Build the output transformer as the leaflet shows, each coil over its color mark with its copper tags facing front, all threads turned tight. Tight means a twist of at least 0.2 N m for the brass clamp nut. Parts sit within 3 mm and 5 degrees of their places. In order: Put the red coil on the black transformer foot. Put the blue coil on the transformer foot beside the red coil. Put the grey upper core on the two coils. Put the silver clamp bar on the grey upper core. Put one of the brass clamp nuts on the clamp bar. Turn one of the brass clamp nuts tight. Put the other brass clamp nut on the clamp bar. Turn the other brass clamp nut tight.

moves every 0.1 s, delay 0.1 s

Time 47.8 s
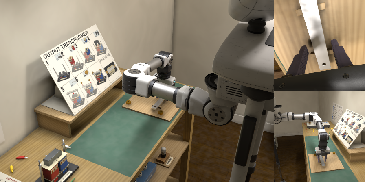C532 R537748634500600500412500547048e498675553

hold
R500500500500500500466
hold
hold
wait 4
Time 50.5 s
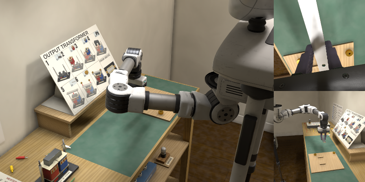C532 R497724592500600501412500547025e486663502

R455490451
R455490452
R455490452
R454491451
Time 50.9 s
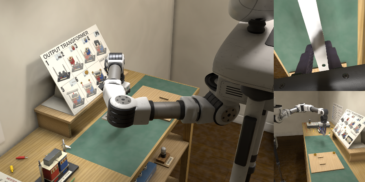C532 R478720572500600501412500547025e490662482

R454491451
R455490451
R455490452
R455490452499500500500
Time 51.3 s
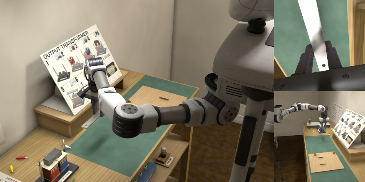C532 R459716553500600501412500547025e495662469

R455490452
R455490452
R455490451
R456491452
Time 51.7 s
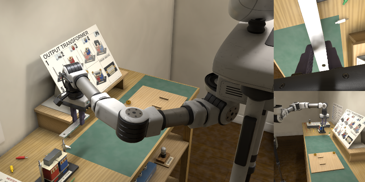C532 R441712533501600501412500548025e498661463

R458495455
R463501460
R473509472
R485514485
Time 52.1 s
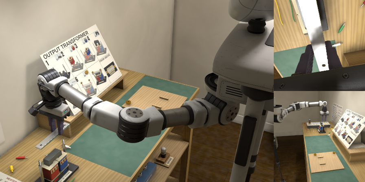C532 R424710515501600501412500548025e498661463

R494511495
hold
hold
hold
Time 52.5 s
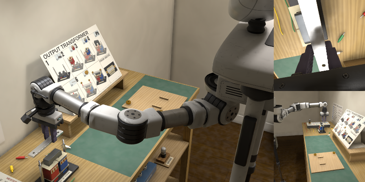C532 R420714510500600500412500547025e497663464

R503501497
R506501495
R509502492
R510502492
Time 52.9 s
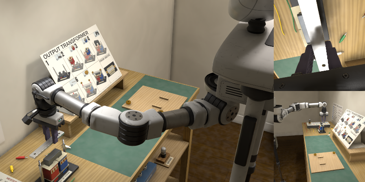C532 R421714509500600500412500547025e498663462

R509503492
R507503494
R504504496
R502504498
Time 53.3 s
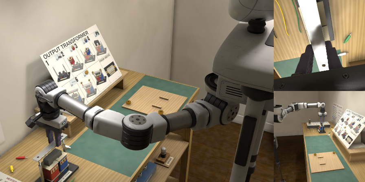C532 R425716506500600500412500547025e501663458

R500505500
R500507500
R500509500
R500511500
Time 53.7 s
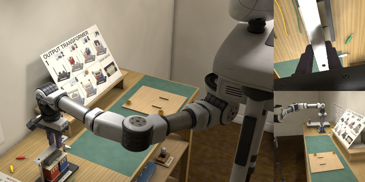C532 R425718506500600500412500547025e501664457

R500511500
R500510500
R500507500
R500504500
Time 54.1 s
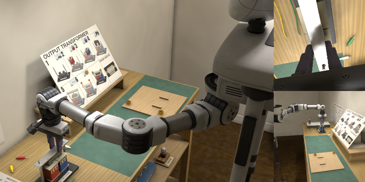C532 R425723506500600500412500547025e501666457

hold
hold
R500502500499500500517
hold
hold
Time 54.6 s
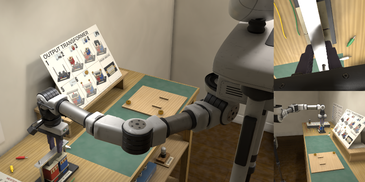C532 R425723506500600500412500547025e501667457

hold
R500502500500500500500
hold
hold
hold
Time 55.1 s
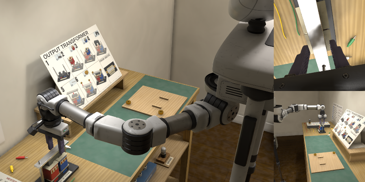C532 R425724506500600500412500547042e501667457

hold
hold
R502487502500498500500e499497501
R506475506500496500500
R518471517500492500500
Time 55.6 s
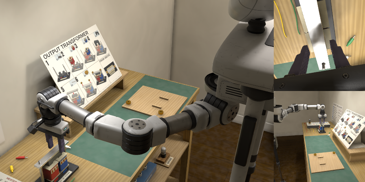C532 R425720507500600500411500546042e501667457

R531478529500489500500
R542490539500487500500
R547500544500486500500
R550507546501486500500
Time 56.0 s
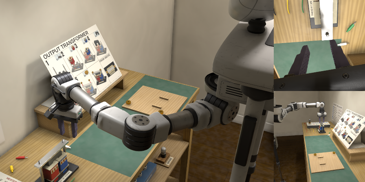C532 R439713519499600500405500532042e503662455

R550509546501486499500
R550510546501485499500
R549511547500485500500
R549511547500486500500
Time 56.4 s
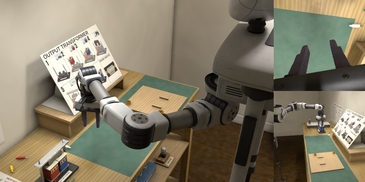C532 R459717537500600500401500511042e502661456

R550510546501486499500
R550510546501486499500
R549510546501485500500
R549510546501486500500e483503537
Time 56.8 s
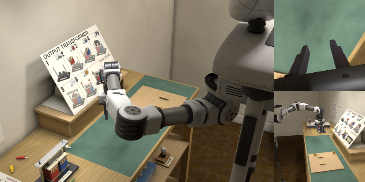C532 R479721556500600500400500492042e497660465

R550510546501486499500
R550511546501486499500
R549510546500485500500
R549509545500485500500
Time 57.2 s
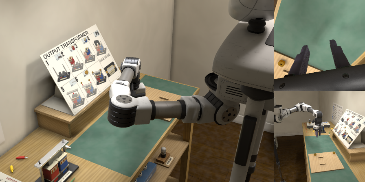C532 R500725574500600500404500472042e490661482

R549510545501485500500
R549513545501486500500
R548515544501486500500
R543522540501486499500
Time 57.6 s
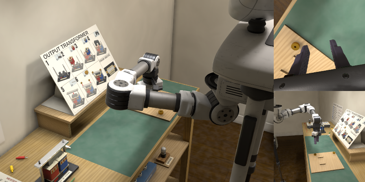C532 R520730593499600500412499453042e486660506

R536528534501487499500
R523529522500490500500
R512525511500494500500
R503515503501497500500
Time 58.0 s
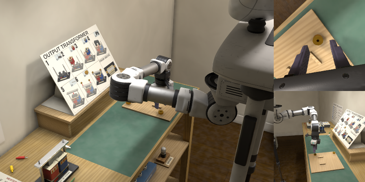C532 R532740604500600499421499439042e488665526

hold
hold
hold
R500504500500501500500
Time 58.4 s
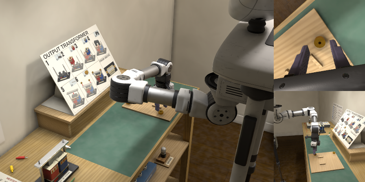C532 R533743605500600500422500438042e488667528

R499509500500503500500
R499514500
R499516500
R500516500500501500500
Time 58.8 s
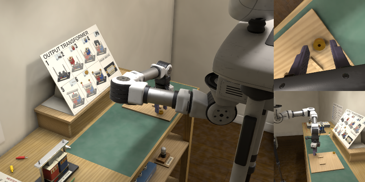C532 R532747605500600500420500440042e488669528

R501513500
R500507500
hold
R500501499500500500472
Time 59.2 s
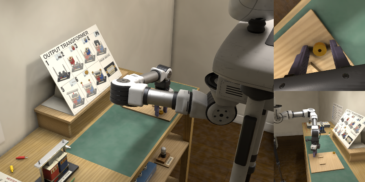C532 R533751605500600500420500440043e488671528

hold
hold
hold
hold
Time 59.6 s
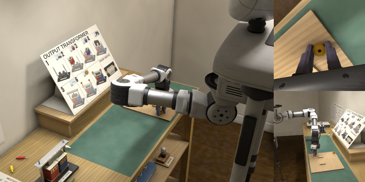C532 R533751605500600500420500440024e488672528

hold
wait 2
R498489498500495500500
R493477494500488500500
R478469483500477500500
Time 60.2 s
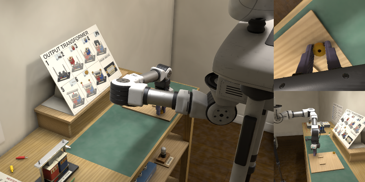C532 R532748604500600500423500437023e488671528

R464471471500468500500e494486454
R454476462500463500500
R451481459500461500500
R450483458500461500500
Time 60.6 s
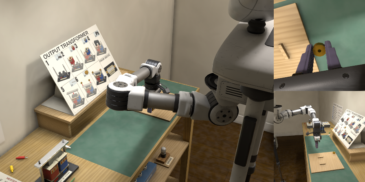C532 R517738592500600501458500409023e486665511

R449483458500460500500
R449483457499460500500
R449483457499461500500
R449484457500461500500
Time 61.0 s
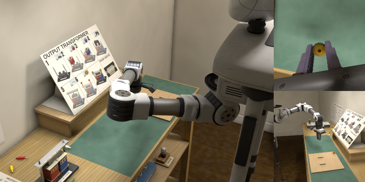C532 R497731575500600500513500401023e489659488

R449484458500460500500
R449483458500460500500
R449483458500461500500e514493472
R450483457500461500500
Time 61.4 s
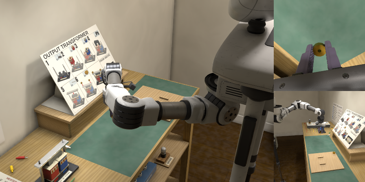C532 R476724558500600500564500423023e495655471

R450484457500461500500
R449483458500461501500
R449483458499460501500
R450483458499460500500
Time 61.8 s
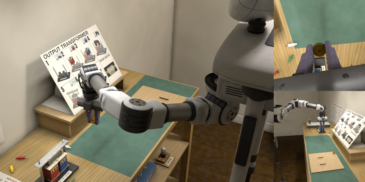C532 R455717541500600501595500469023e500652463

R450484458500461500500
R453488461500464501500
R459495465500468501500
R471505476500475501500
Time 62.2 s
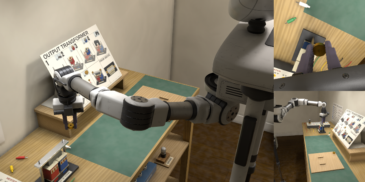C532 R435711524500600500597500522023e501649462

R483512486500483500500
R493510494499491500500
hold
R500500500
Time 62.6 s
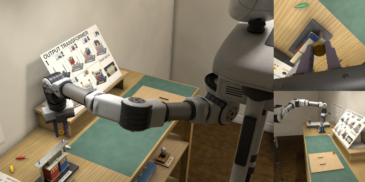C532 R428715519500600500590500543023e500651463

hold
R500501500
R502502497
R504503494
R504503492
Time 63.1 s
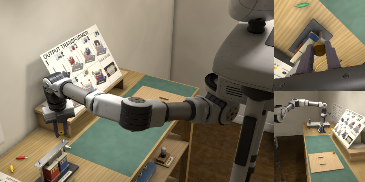C532 R429715518500600500590500543023e500651463

R503503493
R502504496
R501504499
R500505500
